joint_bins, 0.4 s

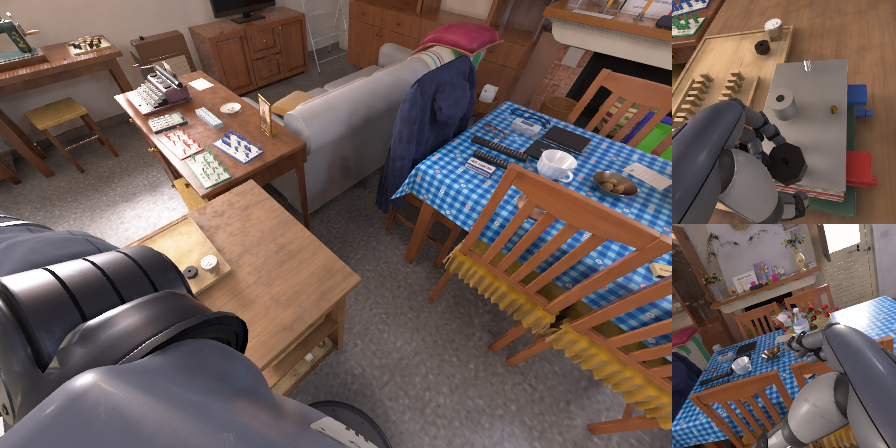R joints -10 46 64 126 82 -75 52, 407 -452 528, 61 63 -48, 78 -59 22, 96, tips 15 -12 123, 21 106 124, 4 106 125, -13 107 122, -28 104 102. L joints -33 77 -117 72 92 96 32, -136 551 122, 3 -33 -95, -95 -30 7, 33, tips 15 -14 124, 14 -81 126, 6 -44 74, -10 -40 66, -22 -39 59. Torso joints 862. Base. Head 35 51. Camera 113 43 748, 52 36 -77, 57 -82 0

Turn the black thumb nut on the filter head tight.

128 128 128 128 128 128 128 255 128 128 128 128 128 128 128 128 128 128 128 128 128 128 128 128 132 129 142 136 125 111 87 128 128 128 129 129 128 128 128 128 128 128 128 128 128 128 128 128 128 128 128 128
